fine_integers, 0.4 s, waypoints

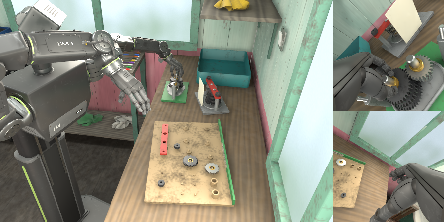R 424 8 416, 0 0 -100, 100 0 0, 81, tips 13 -10 103, 18 89 104, 3 90 105, -11 90 102, -24 88 86. L 208 780 96, 0 0 -100, -94 -33 0, 19, tips 12 -23 104, 20 -54 105, 4 -55 105, -8 -36 47, -18 -35 42. Base. Camera 836 -567 883, -38 73 -57, 89 46 0
42442,803,41636,-22215,-22209,53,8060,1253,-1037,10329,1775,8900,10427,330,8963,10528,-1055,8991,10217,-2367,8785,8576,20770,77997,9615,25614,-18151,43,1881,1171,-2340,10417,1963,-5418,10515,446,-5545,10486,-849,-3608,4674,-1822,-3487,4246,0,0,0

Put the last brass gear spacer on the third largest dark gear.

42431,749,41636,-22215,-22208,31,8060,1252,-1034,10329,1776,8898,10428,330,8961,10529,-1056,8989,10218,-2367,8783,8577,20697,78012,9278,25456,-18355,-4,446,1201,-3261,10207,1921,-5066,10449,449,-5038,10295,-800,-3483,4798,-1764,-3408,4317,-28,-29,1
